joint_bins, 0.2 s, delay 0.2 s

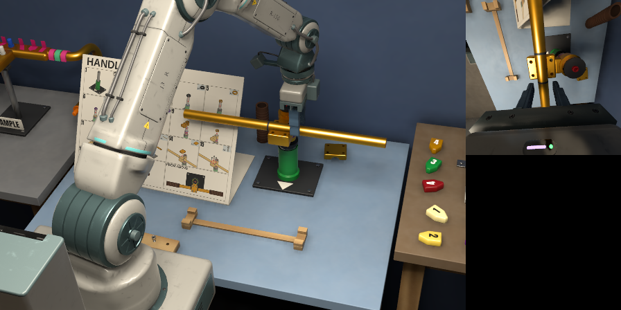R joints 10 42 -11 91 10 48 65, 595 -173 988, 0 0 -100, 100 -1 0, 38. Torso joints 607. Base. Camera -552 -460 1860, 73 28 -63, 31 -95 -6

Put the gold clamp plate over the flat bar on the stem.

128 126 128 128 128 130 128 87 128 128 128 128
